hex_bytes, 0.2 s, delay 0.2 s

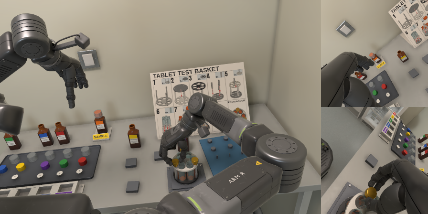R -19 611 657, 0 100 0, -100 0 -7, 20, tips 15 29 125, 23 64 125, 6 64 125, -9 40 65, -21 39 59. L -272 314 643, 0 100 0, -2 0 -100, 96, tips 15 12 123, 21 -106 124, 4 -106 125, -13 -107 122, -28 -104 102. Base. Camera 721, -6 51 86, 99 11 0

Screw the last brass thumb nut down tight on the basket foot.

80C7FA7FD800801C3DFA880884E7E67F67C97F18007DB7F38007FF7D78087FF7E18018067FE800800800000800800800800800800800800800800800800800800800800800800
